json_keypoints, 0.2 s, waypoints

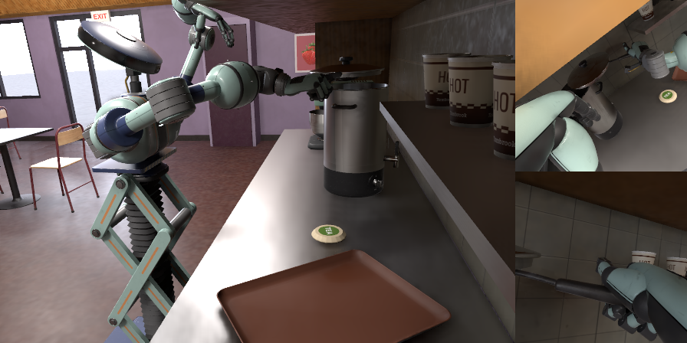R 709 -104 1281, 70 18 -69, 67 -50 55, 0, tips 55 100 78, 22 36 66, 5 35 55, -12 38 47. L 303 100 1458, 0 0 -100, -100 0 0, 96, tips 15 12 123, 21 -106 124, 4 -106 125, -13 -107 122. Camera 718 -1185 1431, -20 93 -31, 98 20 -5
{"right": {"points": [624.3, -125.6, 1363.1, 701.8, -98.5, 1275.1, 715.2, -108.5, 1286.0], "thumb": [54.6, 99.9, 77.5], "index": [22.0, 35.7, 66.2], "middle": [5.4, 34.8, 54.7], "ring": [-12.0, 38.0, 47.4]}, "left": {"points": [302.7, 99.4, 1578.1, 244.6, 99.5, 1458.2, 360.6, 99.8, 1458.1], "thumb": [15.1, 12.1, 123.1], "index": [21.1, -105.6, 124.2], "middle": [4.0, -106.2, 125.3], "ring": [-12.5, -106.9, 121.5]}}

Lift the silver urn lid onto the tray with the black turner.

{"right": {"points": [596.1, -217.6, 1357.4, 673.8, -189.1, 1269.9, 687.1, -199.3, 1280.7], "thumb": [54.4, 100.1, 77.4], "index": [22.6, 38.7, 60.4], "middle": [5.2, 38.6, 54.0], "ring": [-11.8, 39.2, 47.4]}, "left": {"points": [301.5, 99.3, 1578.1, 243.6, 99.4, 1458.0, 359.6, 99.7, 1458.1]}}
